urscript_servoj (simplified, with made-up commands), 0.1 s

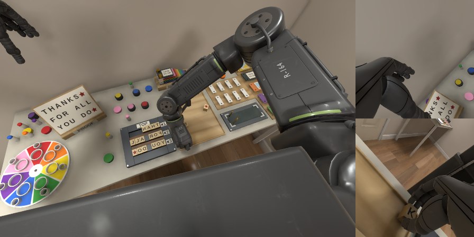R joints 94 15 -131 108 121 -66 -124, 296 -81 33, 0 0 -100, -96 -29 0, 24, tips 13 20 105, 20 57 105, 5 57 106, -8 34 56, -18 32 49. L joints 149 62 -125 117 92 -71 51, 482 260 393, 0 0 -100, -100 0 0, 81, tips 13 10 103, 18 -89 104, 3 -90 105, -11 -90 102, -24 -88 86. Torso joints 735. Base. Head -13 61. Camera 117 -13 586, 47 -10 -88, -22 -98 0
right: servoj([1.6470, 0.2554, -2.2887, 1.8811, 2.1080, -1.1461, -2.1665])
right: rq_move(179)
right: set_thumb([0.013, 0.020, 0.105])
right: set_index([0.020, 0.057, 0.105])
right: set_middle([0.005, 0.057, 0.106])
right: set_ring([-0.008, 0.034, 0.056])
right: set_little([-0.018, 0.032, 0.049])
left: servoj([2.5956, 1.0799, -2.1867, 2.0374, 1.6064, -1.2447, 0.8974])
left: rq_move(0)
left: set_thumb([0.013, 0.010, 0.103])
left: set_index([0.018, -0.089, 0.104])
left: set_middle([0.003, -0.090, 0.105])
left: set_ring([-0.011, -0.090, 0.102])
left: set_little([-0.024, -0.088, 0.086])
set_torso([0.735])
set_base([0.000, 0.000, 0.0000])
set_head([-0.2183, 1.0698])

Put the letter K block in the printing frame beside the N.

right: servoj([1.7078, 0.2758, -2.2648, 1.9288, 2.1466, -1.1722, -2.1561])
right: rq_move(230)
right: set_thumb([0.014, 0.030, 0.102])
right: set_index([0.020, 0.054, 0.104])
right: set_middle([0.005, 0.053, 0.104])
right: set_ring([-0.008, 0.034, 0.053])
right: set_little([-0.017, 0.033, 0.047])
left: servoj([2.5986, 1.0783, -2.1843, 2.0334, 1.6116, -1.2483, 0.8940])
set_torso([0.732])
